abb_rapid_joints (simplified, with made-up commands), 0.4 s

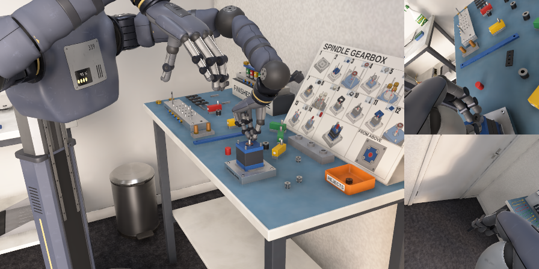R joints 100 43 -67 103 -108 97 -126, 559 -184 383, 0 0 -100, 100 0 0, 96, tips 15 -12 123, 21 106 124, 4 106 125, -13 107 122, -28 104 102. L joints 94 29 -112 78 111 -106 -160, 496 226 108, 0 0 -100, 90 -44 0, 7, tips 13 -35 124, 25 -59 126, 6 -55 125, -11 -43 56, -22 -42 51. Torso joints 744. Base. Camera 939 -806 575, -47 80 -38, 87 49 -5
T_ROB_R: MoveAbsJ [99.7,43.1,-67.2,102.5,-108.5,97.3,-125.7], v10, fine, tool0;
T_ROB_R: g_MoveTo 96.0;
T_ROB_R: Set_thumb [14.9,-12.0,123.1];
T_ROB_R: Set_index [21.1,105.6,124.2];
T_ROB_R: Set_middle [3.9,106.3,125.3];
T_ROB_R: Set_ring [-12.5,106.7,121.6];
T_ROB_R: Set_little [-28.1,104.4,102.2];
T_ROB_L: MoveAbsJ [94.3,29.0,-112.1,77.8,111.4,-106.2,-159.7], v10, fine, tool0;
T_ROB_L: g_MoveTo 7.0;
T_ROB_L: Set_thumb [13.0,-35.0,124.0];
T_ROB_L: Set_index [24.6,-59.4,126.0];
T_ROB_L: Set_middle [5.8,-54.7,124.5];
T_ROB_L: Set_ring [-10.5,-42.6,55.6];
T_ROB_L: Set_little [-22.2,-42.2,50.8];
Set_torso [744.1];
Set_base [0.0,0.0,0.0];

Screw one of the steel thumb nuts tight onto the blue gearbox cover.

T_ROB_L: MoveAbsJ [94.4,29.0,-112.2,77.9,111.3,-106.1,-159.5], v10, fine, tool0;
T_ROB_L: g_MoveTo 19.0;
T_ROB_L: Set_thumb [13.3,-28.4,124.0];
T_ROB_L: Set_index [24.0,-65.5,125.5];
T_ROB_L: Set_middle [5.8,-63.2,124.5];
T_ROB_L: Set_ring [-10.6,-42.7,56.9];
T_ROB_L: Set_little [-21.5,-41.2,51.8];
Set_base [0.0,-0.2,0.0];
